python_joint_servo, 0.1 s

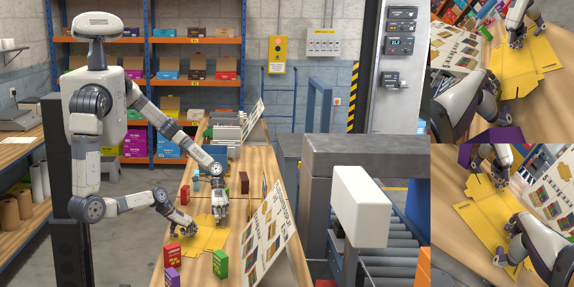R joints -4 15 -52 95 -25 -57 58, 360 -28 -1, 1 1 -100, 100 9 1, 26, tips 16 18 106, 16 76 107, 6 44 74, -10 40 66, -21 39 60. L joints 38 30 -73 64 100 -42 -78, 492 106 10, 1 -7 -100, -10 99 -7, 33, tips 15 -14 109, 15 -80 110, 6 -44 74, -10 -40 66, -22 -39 60. Torso joints 912. Base. Camera 500 -1611 890, -1 96 -29, 100 1 1
right.servo_j([-0.061, 0.267, -0.901, 1.666, -0.428, -1.001, 1.015])
right.gripper.move(0.026)
right.move_thumb(0.016, 0.018, 0.106)
right.move_index(0.016, 0.076, 0.107)
right.move_middle(0.006, 0.044, 0.074)
right.move_ring(-0.010, 0.040, 0.066)
right.move_little(-0.021, 0.039, 0.060)
left.servo_j([0.672, 0.517, -1.273, 1.112, 1.741, -0.732, -1.359])
left.gripper.move(0.033)
left.move_thumb(0.015, -0.014, 0.109)
left.move_index(0.015, -0.080, 0.110)
left.move_middle(0.006, -0.044, 0.074)
left.move_ring(-0.010, -0.040, 0.066)
left.move_little(-0.022, -0.039, 0.060)
torso.move(0.912)
base.move(0.000, 0.000, 0.000)

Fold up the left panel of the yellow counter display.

right.servo_j([-0.059, 0.265, -0.902, 1.640, -0.427, -0.990, 1.018])
right.gripper.move(0.032)
right.move_thumb(0.016, 0.014, 0.107)
right.move_index(0.015, 0.081, 0.109)
right.move_middle(0.006, 0.044, 0.075)
right.move_little(-0.022, 0.039, 0.060)
left.servo_j([0.674, 0.510, -1.272, 1.103, 1.742, -0.734, -1.360])
left.move_thumb(0.016, -0.015, 0.109)
left.move_index(0.015, -0.079, 0.110)
left.move_little(-0.021, -0.039, 0.060)
